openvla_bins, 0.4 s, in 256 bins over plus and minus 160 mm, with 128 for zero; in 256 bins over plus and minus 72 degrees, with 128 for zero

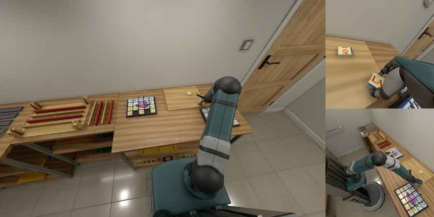R 361 -58 1036, -21 46 86, 65 -59 47, 25, tips 15 20 124, 14 74 125, 7 45 63. Base. Head -8 51. Camera 796, 0 -63 -78

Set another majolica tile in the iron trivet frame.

128 124 121 147 130 157 25 128 128 128 128 128 128 128 128 128 128 128 128 128 128
